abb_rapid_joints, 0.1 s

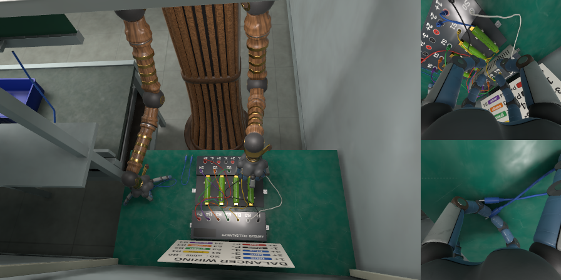R joints 1 16 14 67 -4 -82 -47, 634 -350 1, 0 0 -100, 84 55 0, 8, tips 0 -13 163, 146 0 157, -1 15 163, -146 0 157. L joints 40 5 -43 114 3 -104 -85, 608 233 241, 24 0 -97, -1 100 0, 39, tips 0 29 178, 30 0 179, 0 -29 179, -29 0 179. Torso joints 623. Base. Camera 931 175 1466, -39 -11 -92, -4 99 -10
T_ROB_R: MoveAbsJ [1.3,15.6,13.8,67.1,-3.6,-82.2,-47.5], vmax, fine, tool0;
T_ROB_R: g_MoveTo 7.8;
T_ROB_R: Set_thumb [0.0,-12.6,163.2];
T_ROB_R: Set_index [146.0,-0.3,157.5];
T_ROB_R: Set_middle [-0.5,14.7,163.3];
T_ROB_R: Set_ring [-145.7,-0.1,157.1];
T_ROB_L: MoveAbsJ [39.5,5.3,-42.8,114.3,2.9,-103.8,-84.9], vmax, fine, tool0;
T_ROB_L: g_MoveTo 39.2;
T_ROB_L: Set_thumb [0.0,29.4,178.4];
T_ROB_L: Set_index [29.6,-0.3,178.8];
T_ROB_L: Set_middle [0.3,-29.4,179.0];
T_ROB_L: Set_ring [-29.2,-0.2,179.0];
Set_torso [623.3];
Set_base [0.0,0.0,0.0];

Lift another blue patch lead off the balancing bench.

T_ROB_R: MoveAbsJ [1.4,15.6,13.8,66.7,-3.6,-81.9,-47.5], vmax, fine, tool0;
T_ROB_R: g_MoveTo 0.0;
T_ROB_R: Set_thumb [0.0,-7.6,158.2];
T_ROB_R: Set_index [141.0,-0.3,162.5];
T_ROB_R: Set_middle [0.5,4.7,155.3];
T_ROB_R: Set_ring [-142.7,-0.1,160.1];
T_ROB_L: g_MoveTo 39.6;
T_ROB_L: Set_thumb [0.0,29.7,178.9];
T_ROB_L: Set_index [30.0,-0.3,178.9];
T_ROB_L: Set_middle [0.3,-29.8,179.2];
T_ROB_L: Set_ring [-29.6,-0.2,179.1];
